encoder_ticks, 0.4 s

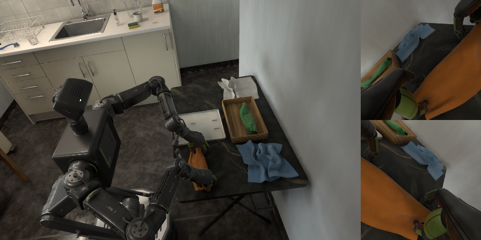R joints 78 39 -86 110 47 -73 66, 511 -102 15, 0 0 -100, 99 17 0, 27, tips 16 29 122, 23 72 125, 6 72 124, -10 40 62, -21 40 55. L joints 88 39 -99 114 48 -71 78, 492 100 15, 0 1 -100, -99 12 0, 26, tips 16 -30 122, 23 -70 125, 6 -71 124, -10 -40 62, -21 -40 56. Torso joints 255. Base. Camera 546 -771 1029, -10 74 -66, 99 0 -15
2936,2493,1068,3301,2577,1219,2801,27,16,29,122,23,72,125,6,72,124,-10,40,62,-21,40,55,3049,2488,926,3347,2593,1239,2935,26,16,-30,122,23,-70,125,6,-71,124,-10,-40,62,-21,-40,56,255,0,0,2048

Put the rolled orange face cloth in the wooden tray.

2936,2493,1068,3301,2577,1219,2801,12,17,39,121,23,64,124,6,64,123,-10,40,59,-21,40,53,3048,2490,926,3347,2593,1240,2934,10,16,-39,121,23,-63,124,6,-63,123,-10,-40,59,-21,-40,53,255,0,0,2048
